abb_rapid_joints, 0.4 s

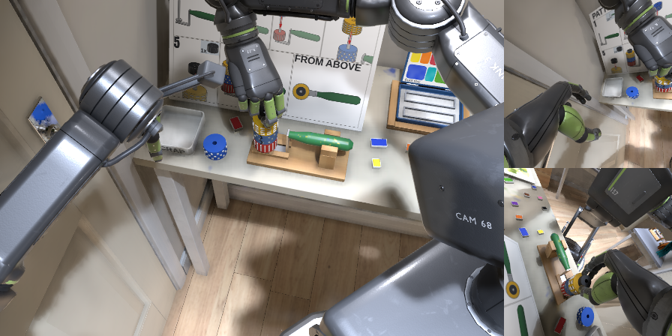R joints 101 4 -109 49 -41 108 53, 479 -40 929, 0 0 -100, -99 12 0, 19, tips 16 30 124, 24 63 125, 6 64 125, -10 40 59, -21 40 54. L joints 107 52 -84 119 -104 83 -120, 466 171 1028, 1 0 -100, -99 12 -1, 62, tips 15 -8 125, 24 -85 125, 6 -85 125, -10 -40 66, -21 -39 60. Torso joints 333. Base. Camera 39 235 1567, 46 -25 -85, -52 -85 -3
T_ROB_R: MoveAbsJ [101.4,3.9,-108.6,49.1,-41.2,108.1,52.8], vmax, fine, tool0;
T_ROB_R: g_MoveTo 18.8;
T_ROB_R: Set_thumb [16.0,30.1,123.8];
T_ROB_R: Set_index [24.0,63.4,124.9];
T_ROB_R: Set_middle [6.3,64.2,125.2];
T_ROB_R: Set_ring [-9.7,40.4,59.4];
T_ROB_R: Set_little [-21.2,39.6,53.7];
T_ROB_L: MoveAbsJ [107.5,52.1,-83.9,118.5,-103.5,83.3,-119.7], vmax, fine, tool0;
T_ROB_L: g_MoveTo 61.8;
T_ROB_L: Set_thumb [14.7,-8.5,124.6];
T_ROB_L: Set_index [23.6,-85.2,125.5];
T_ROB_L: Set_middle [6.5,-85.3,125.1];
T_ROB_L: Set_ring [-9.8,-40.3,65.9];
T_ROB_L: Set_little [-21.3,-39.0,59.7];
Set_torso [333.4];
Set_base [0.0,0.0,0.0];

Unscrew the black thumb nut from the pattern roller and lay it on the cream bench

T_ROB_R: MoveAbsJ [107.7,-6.4,-119.7,51.7,-52.5,115.1,6.8], vmax, fine, tool0;
T_ROB_R: g_MoveTo 4.1;
T_ROB_R: Set_thumb [15.9,46.5,118.3];
T_ROB_R: Set_index [22.1,55.5,121.9];
T_ROB_R: Set_middle [5.7,54.7,121.2];
T_ROB_R: Set_ring [-9.7,42.1,56.0];
T_ROB_R: Set_little [-21.3,40.8,51.4];
T_ROB_L: MoveAbsJ [107.5,52.0,-83.9,118.5,-103.6,83.3,-119.6], vmax, fine, tool0;
T_ROB_L: g_MoveTo 61.9;
T_ROB_L: Set_thumb [14.9,-8.4,124.4];
T_ROB_L: Set_index [23.6,-84.7,125.5];
T_ROB_L: Set_middle [6.8,-84.8,125.3];
T_ROB_L: Set_ring [-9.9,-40.5,65.8];
T_ROB_L: Set_little [-21.1,-38.9,59.7];
